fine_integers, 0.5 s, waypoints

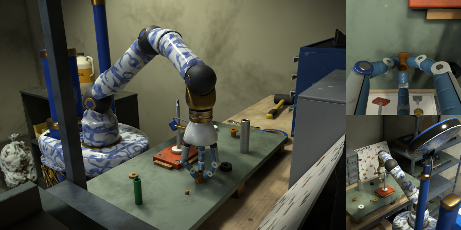R 585 -86 84, 0 0 -100, 52 86 0, 15, tips 0 -16 146, 13 7 146, -14 8 146. Base. Camera 966 -675 477, -59 74 -31, 79 61 -3
58521,-8630,8372,-8408,-30263,37,1512,0,-1583,14618,1291,743,14595,-1373,812,14585,0,0,0

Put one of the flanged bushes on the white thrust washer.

57077,-7723,15666,-8402,-30258,-68,56,0,-879,14312,578,344,14175,-653,400,14155,0,2,0
